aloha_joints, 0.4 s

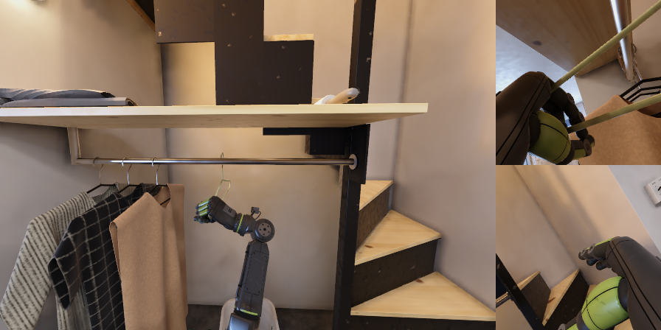R joints 95 87 -56 133 -123 30 -60, 416 -214 1394, 50 86 -8, 80 -43 42, 96, tips 15 -12 123, 21 106 124, 4 106 125, -13 107 122, -28 104 102. L joints 45 17 19 92 62 86 -130, 320 579 1243, -57 77 -29, 32 -12 -94, 0, tips 15 -27 124, 20 -33 107, 5 -36 69, -7 -26 70, -18 -28 69. Torso joints 436. Camera 84 68 1467, 67 73 -12, 74 -67 0
[0.781, 0.289, 0.326, 1.605, 1.083, 1.498, -2.271, 0.00, 0.015, -0.027, 0.124, 0.020, -0.033, 0.107, 0.005, -0.036, 0.069, -0.007, -0.026, 0.070, -0.018, -0.028, 0.069, 1.662, 1.520, -0.972, 2.320, -2.145, 0.530, -1.045, 1.00, 0.015, -0.012, 0.123, 0.021, 0.106, 0.124, 0.004, 0.106, 0.125, -0.013, 0.107, 0.122, -0.028, 0.104, 0.102, 0.436]

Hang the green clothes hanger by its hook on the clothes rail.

[0.832, 0.303, 0.303, 1.636, 1.088, 1.467, -2.344, 0.00, 0.016, -0.034, 0.122, 0.020, -0.031, 0.105, 0.005, -0.035, 0.068, -0.008, -0.026, 0.071, -0.016, -0.028, 0.069, 1.661, 1.521, -0.972, 2.321, -2.146, 0.529, -1.044, 1.00, 0.015, -0.012, 0.123, 0.021, 0.106, 0.124, 0.004, 0.106, 0.125, -0.013, 0.107, 0.122, -0.028, 0.104, 0.102, 0.436]
